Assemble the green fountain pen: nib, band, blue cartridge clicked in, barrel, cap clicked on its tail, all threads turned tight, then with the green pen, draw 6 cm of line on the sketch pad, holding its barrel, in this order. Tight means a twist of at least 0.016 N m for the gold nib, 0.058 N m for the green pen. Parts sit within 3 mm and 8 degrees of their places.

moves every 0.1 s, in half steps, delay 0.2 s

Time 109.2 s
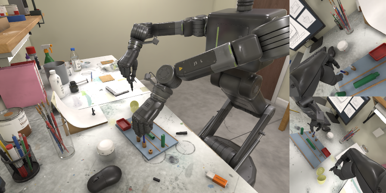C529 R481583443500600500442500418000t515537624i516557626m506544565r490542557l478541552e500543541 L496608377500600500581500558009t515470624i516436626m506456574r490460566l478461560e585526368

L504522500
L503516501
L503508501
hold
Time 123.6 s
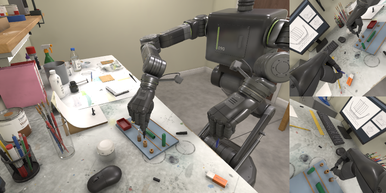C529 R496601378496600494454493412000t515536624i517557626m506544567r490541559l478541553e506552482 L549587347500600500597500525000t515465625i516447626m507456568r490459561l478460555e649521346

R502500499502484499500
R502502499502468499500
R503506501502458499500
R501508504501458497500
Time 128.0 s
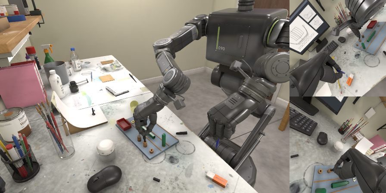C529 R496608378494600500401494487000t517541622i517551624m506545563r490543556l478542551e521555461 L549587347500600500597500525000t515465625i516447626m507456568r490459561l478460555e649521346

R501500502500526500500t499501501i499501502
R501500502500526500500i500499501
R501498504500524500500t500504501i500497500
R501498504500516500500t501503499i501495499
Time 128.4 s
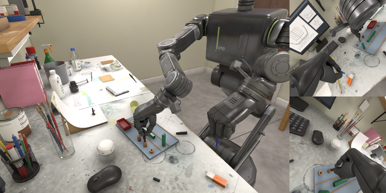C529 R496609378494600501400494504000t515539624i516554626m506543573r490540565l479539559e526555456 L549587347500600500597500525000t515465625i516447626m507456568r490459561l478460555e649521346

Rt501508497i502490497m500501498r500500498l500500498
Rt501508497m500500497r500500497l501500497
Rt501505498i501494498m500500497r500500497
Rt500505499i500496499
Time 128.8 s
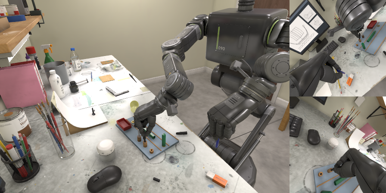C529 R496609378495600502401494513000t515540624i517551626m506544573r490540565l479539559e531554453 L549587347500600500597500525000t515465625i516447626m507456568r490459561l478460555e649521346

Rt500499499i499502500m500500501r500500501l500500501
Rt500492500i498511501m500500502r500500502
Rt500489500i498514500m500500503l500500502
Rt500490500i499512500r500500502
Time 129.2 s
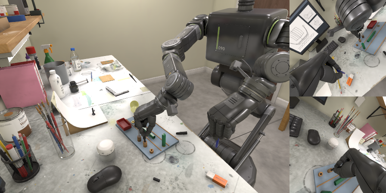C529 R496609378495600502401494513000t515539624i516552626m506543572r490540564l479539557e531554453 L549587347500600500597500525000t515465625i516447626m507456568r490459561l478460555e649521346

Rl500500501
Rl500500501
hold
hold
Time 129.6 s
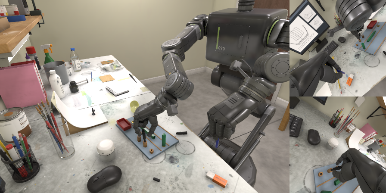C529 R496609378495600502401494513011t515529624i515565626m506543574r490540566l479539559e531554453 L549587347500600500597500525000t515465625i516447626m507456568r490459561l478460555e649521346

hold
R498496507493492498500
R498496511486484497500
R495496515483478496500
R497496514481478494500
R498494511481478494500
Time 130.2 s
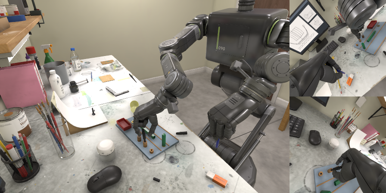C529 R496609378495600498400495508011t515528624i515565626m506543574r490540566l479539560e526555457 L549587347500600500597500525000t515465625i516447626m507456568r490459561l478460555e649521346

R499496513481478496500
R499496513483476496500
R497496514483476496500
R496494512481478494500
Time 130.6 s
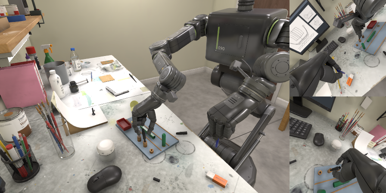C529 R495608380499599486400499494011t515528624i515565626m506543574r490540566l479539560e517558468 L549587347500600500597500525000t515465625i516447626m507456568r490459561l478460555e649521346

R497496514481478494500
R498496511483478496500
R498496511486480497500
R498496507490488497500
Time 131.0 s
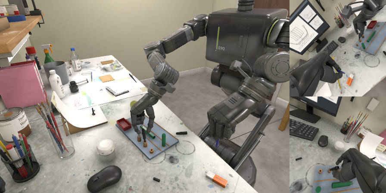C529 R495608381506597475402500479011t515528624i515565626m506543574r490540566l479539560e510561478 L549587347500600500597500525000t515465625i516447626m507456568r490459561l478460555e649521346

hold
R501496502497498499500
Re498494501
hold
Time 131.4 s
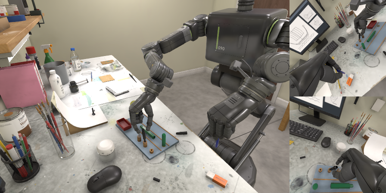C529 R495607382510595469405500470011t515528624i515565626m506543574r490540566l479539560e508563484 L549587347500600500597500525000t515465625i516447626m507456568r490459561l478460555e649521346

hold
hold
hold
hold
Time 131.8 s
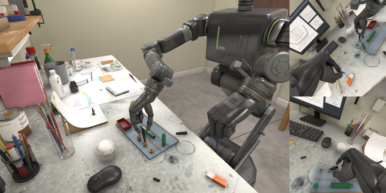C529 R495607382510594469405500470011t515528624i515565626m506543574r490540566l479539560e508562485 L549587347500600500597500525000t515465625i516447626m507456568r490459561l478460555e649521346

R499498503
R499500503
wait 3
Rt500503500i500497500
Rt500505500i500495500
Ri500495500
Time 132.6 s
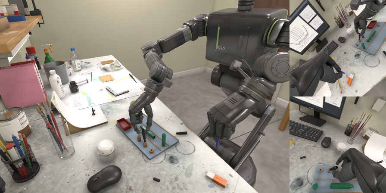C529 R495608382510594469405500470011t515528624i515565626m506543574r490540566l479539560e508562485 L549587347500600500597500525000t515465625i516447626m507456568r490459561l478460555e649521346

Rt500504500i500494500
Rt500504500i501494500
Ri501494500
Rt500504500i501495500
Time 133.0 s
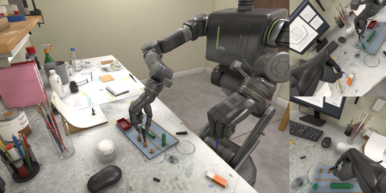C529 R495608382510594469405500470002t515534624i516559626m506543574r490540566l479539560e508562485 L549587347500600500597500525000t515465625i516447626m507456568r490459561l478460555e649521346

Rt500503499i500495498m500500499r500500499l500500499
Rt501504499i501495498m500500497r500500498l500500498
Rr500500497l501500497
Rm500500497r500500497
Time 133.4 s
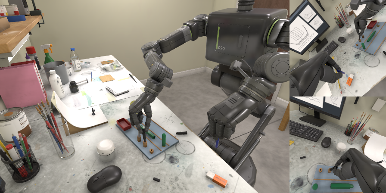C529 R495608382510594469405500470000t515534625i516556626m506543574r490540566l479539559e508562485 L549587347500600500597500525000t515465625i516447626m507456568r490459561l478460555e649521346

Rm500500497l500501498
hold
Rt500504498r500501498l500501499
hold
hold
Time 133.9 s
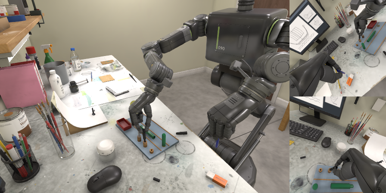C529 R495608382510594469405500470000t515534625i517556626m507543569r490540562l479540556e508562485 L549587347500600500597500525000t515465625i516447626m507456568r490459561l478460555e649521346

Rt501508498i501493497m500501498r499501499l500500499
Ri501492497m500500497r499501498l500500498
Rt502509498m500500497r500500497
Rm500500497r500501497l500501498
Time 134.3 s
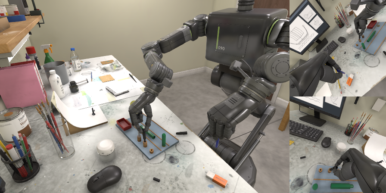C529 R495608382510594469405500470000t515535624i517555625m507544568r490541561l479540555e508562485 L549587347500600500597500525000t515465625i516447626m507456568r490459561l478460555e649521346

Rl500501498
Rm500501498r500501498
hold
R503496501505500502500
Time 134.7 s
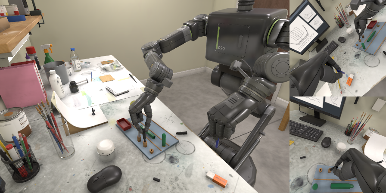C529 R495608382510594469405500470000t516535624i516555625m507544564r490542557l478541552e508562485 L549587347500600500597500525000t515465625i516447626m507456568r490459561l478460555e649521346

R503494497515500505500
R505492490522500507500
R506492487524500508500m500500499r500501499l500501499
R506492487524500508500
R506494487525500510500
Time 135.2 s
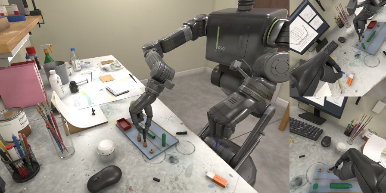C529 R495607381508597476405500470000t516535624i516555625m507545564r490542557l478541552e509560480 L549587347500600500597500525000t515465625i516447626m507456568r490459561l478460555e649521346

R506492487525500510500
R507494489522500509500
R503494492517500506500
hold
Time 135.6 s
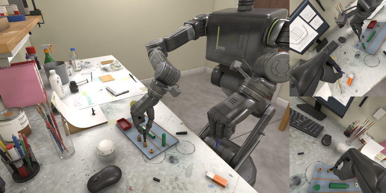C529 R496607379502600492405500470000t516535624i516555625m507545563r490543556l478542551e514556470 L549587347500600500597500525000t515465625i516447626m507456568r490459561l478460555e649521346

hold
hold
R501496504500500500500
hold
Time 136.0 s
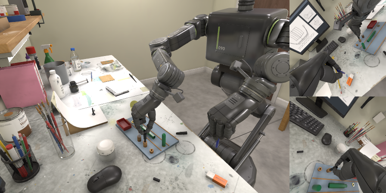C529 R496606378499600500405499470000t516535624i516555625m507545563r490543556l478542551e517554466 L549587347500600500597500525000t515465625i516447626m507456568r490459561l478460555e649521346

hold
R501498502
hold
R501498502
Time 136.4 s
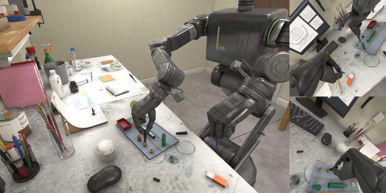C529 R496606378499600500405499470000t516535624i516555625m507545563r490543556l478542551e517554466 L549587347500600500597500525000t515465625i516447626m507456568r490459561l478460555e649521346

hold
Rt501510497i501491497
Rt501511496i501490496
R498498501498500501500i502489496
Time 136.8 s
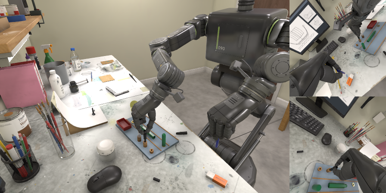C529 R496606378499600500405499470000t516535624i516555625m507545563r490543556l478542551e517554466 L549587347500600500597500525000t515465625i516447626m507456568r490459561l478460555e649521346

hold
R499500503
R501502504
hold
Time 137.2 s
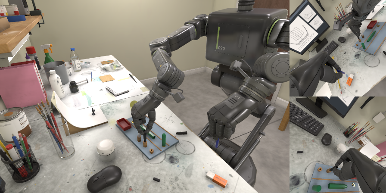C529 R496606378499600500405499470000t516536624i517555625m507545563r490543556l478542551e517554466 L549587347500600500597500525000t515465625i516447626m507456568r490459561l478460555e649521346

R501502502
R501502502
R501502502
R501502502
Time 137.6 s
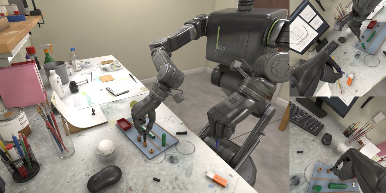C529 R496607378499600499405499470000t515536624i517555625m507545563r490543556l478542551e517555466 L549587347500600500597500525000t515465625i516447626m507456568r490459561l478460555e649521346

R501504504
R501506504
hold
R501502502
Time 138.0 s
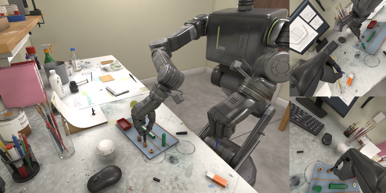C529 R496608378499600499405499470000t515536624i517555625m507545563r490543556l478542551e517555466 L549587347500600500597500525000t515465625i516447626m507456568r490459561l478460555e649521346

hold
hold
hold
R500500504498500501500
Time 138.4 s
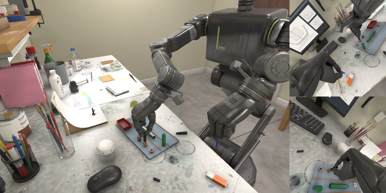C529 R496609378499600499405499470000t515536624i517555625m507545563r490543556l478542551e518556466 L549587347500600500597500525000t515465625i516447626m507456568r490459561l478460555e649521346

R500502506
hold
R501502504
R501502502
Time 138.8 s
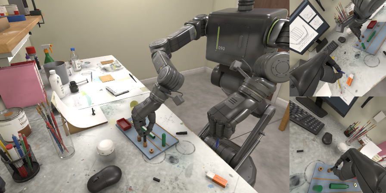C529 R496609378499600499405498470000t515536624i517555625m507545563r490543556l478542551e517556466 L549587347500600500597500525000t515465625i516447626m507456568r490459561l478460555e649521346

R501504502
hold
hold
Rt502510497
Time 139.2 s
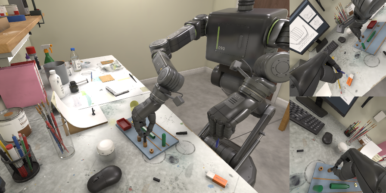C529 R496610378499600499405498470000t515536624i517555625m507545563r490543556l478542551e517556466 L549587347500600500597500525000t515465625i516447626m507456568r490459561l478460555e649521346

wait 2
Rt501505498i500495498
Rt499500500i500500501
Rt500499500i500501500
Rt500499500i500501500
Rt500498500i500502499
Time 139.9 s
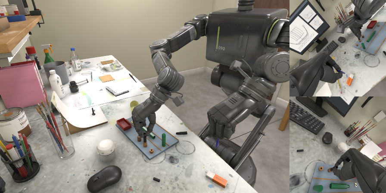C529 R496610378499600499405498470000t515535624i516556626m507545563r490543556l478542551e517556466 L549587347500600500597500525000t515465625i516447626m507456568r490459561l478460555e649521346

Rt500497500i500503500
Rt500493500i499510499m500499504r500499504l501498502
Rl500499503
Rt500497501i499506500m500499508r500498507l501498506
